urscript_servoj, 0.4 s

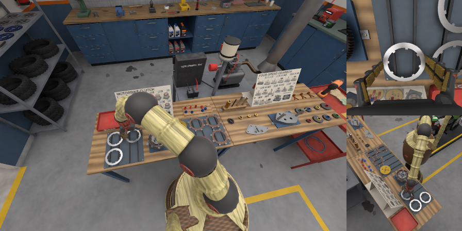R joints -39 37 32 75 0 36 40, 527 408 6, 0 0 -100, 0 100 0, 119. Torso joints 321. Base. Camera 49 184 925, 55 -12 -83, -20 -98 1
servoj([-0.6863, 0.6416, 0.5642, 1.3041, -0.0013, 0.6252, 0.6905])
rq_move(25)
set_torso([0.321])
set_base([0.000, 0.000, 0.0000])

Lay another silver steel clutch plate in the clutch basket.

servoj([-0.6549, 0.4511, 0.5729, 1.4492, 0.0077, 0.6566, 0.6119])
rq_move(30)
set_base([0.000, 0.000, 0.0001])
